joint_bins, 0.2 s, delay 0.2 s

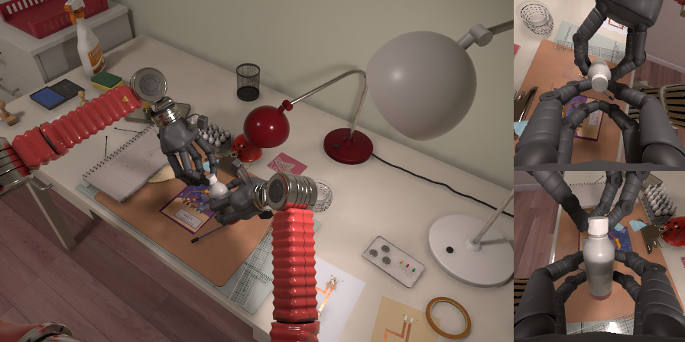R joints 24 25 -8 104 66 -85 48, 545 -170 120, 31 67 -67, 91 -42 0, 35, tips 18 -25 146, 18 26 146, -18 25 146, -18 -26 146. L joints 69 -2 -51 55 -101 91 -139, 563 -114 162, -25 -53 -81, -97 15 19, 16, tips 18 16 146, 18 -16 145, -18 -5 145, -18 4 146. Torso joints 416. Camera -9 -373 838, 67 16 -72, 24 -97 2

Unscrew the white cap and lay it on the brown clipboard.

128 128 128 128 128 128 128 40 128 128 128 128 128 128 128 128 128 128 128 128 126 128 130 131 126 129 155 6 128 130 129 128 125 130 128 125 130 128 131 130 128
